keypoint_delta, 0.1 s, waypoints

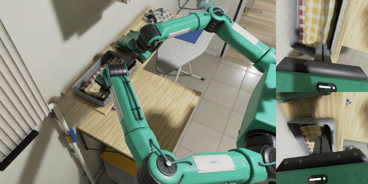R -52 749 809, -48 87 11, 77 48 -43, 3. L -152 750 630, -33 88 35, 77 47 -44, 3. Base. Camera 1110, -1 77 64, 100 1 0

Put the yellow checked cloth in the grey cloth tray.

R499499499499500503506503499 L499499500505504497498500501 B500500500
